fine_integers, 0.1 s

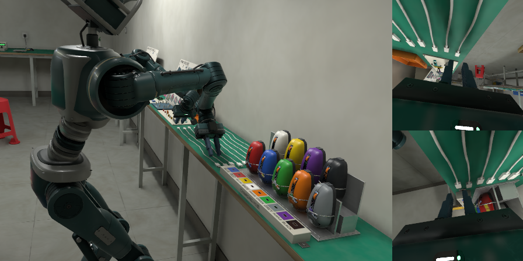R 453 -146 845, -14 -71 -69, 98 -18 -1, 23. L 539 298 846, 13 69 -71, -98 18 0, 21. Base. Camera -291 -1183 1307, 51 81 -28, 86 -51 7
45347,-14631,84486,19227,16147,-8262,2332,53858,29790,84647,-15824,18925,6441,2082,0,0,0

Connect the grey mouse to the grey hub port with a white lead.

45311,-15422,83673,19267,16190,-8222,2332,54107,30332,83792,-15765,18913,6421,2082,0,-1,0
